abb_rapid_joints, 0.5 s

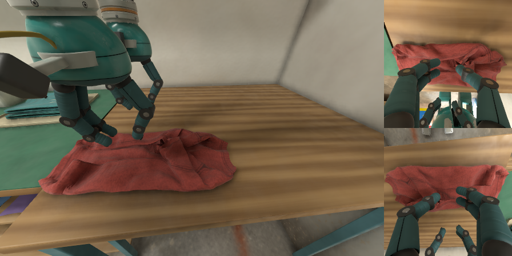R joints 96 15 -77 93 81 -87 3, 364 117 125, 10 0 -99, -7 100 0, 30, tips 0 -24 145, 12 23 146, -12 23 146. L joints 85 46 -70 88 -91 90 -26, 488 128 127, -6 0 -100, 8 -100 -1, 30, tips 0 24 146, 12 -23 147, -12 -23 147. Torso joints 483. Base. Head 0 36. Camera 196 1 255, 81 0 -58, 0 -100 0
T_ROB_R: MoveAbsJ [96.4,14.8,-77.2,92.8,81.2,-86.5,3.4], vmax, fine, tool0;
T_ROB_R: g_MoveTo 29.9;
T_ROB_R: Set_thumb [0.0,-23.8,145.2];
T_ROB_R: Set_index [11.5,23.1,146.2];
T_ROB_R: Set_middle [-11.5,23.2,146.5];
T_ROB_L: MoveAbsJ [84.6,45.8,-70.3,88.0,-90.6,89.9,-26.4], vmax, fine, tool0;
T_ROB_L: g_MoveTo 29.5;
T_ROB_L: Set_thumb [0.0,23.9,145.6];
T_ROB_L: Set_index [11.5,-22.6,146.8];
T_ROB_L: Set_middle [-11.5,-22.8,146.7];
Set_torso [482.9];
Set_base [0.0,0.0,0.0];
Set_head [0.0,35.6];

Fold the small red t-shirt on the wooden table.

T_ROB_R: MoveAbsJ [96.5,14.6,-77.2,92.7,81.1,-86.6,3.6], vmax, fine, tool0;
T_ROB_R: g_MoveTo 30.2;
T_ROB_R: Set_thumb [0.0,-23.9,145.1];
T_ROB_R: Set_index [11.5,23.1,146.1];
T_ROB_R: Set_middle [-11.5,23.8,146.4];
T_ROB_L: MoveAbsJ [84.6,46.1,-70.3,88.4,-90.6,89.9,-26.3], vmax, fine, tool0;
T_ROB_L: g_MoveTo 29.8;
T_ROB_L: Set_thumb [0.0,24.0,145.5];
T_ROB_L: Set_index [11.5,-22.7,146.8];
T_ROB_L: Set_middle [-11.5,-23.4,147.0];
Set_base [13.5,-30.9,-2.8];
